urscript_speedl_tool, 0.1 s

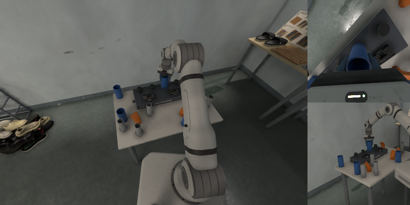R 88 628 716, 0 100 0, 91 0 -40, 55. Base. Camera 753, 0 79 62, 100 0 0

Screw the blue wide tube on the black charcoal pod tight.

speedl(in_tool([0.000, -0.002, 0.004, 0.00, 0.01, 2.02]), a=5)
rq_move(136)
set_base([0.000, 0.000, 0.00])
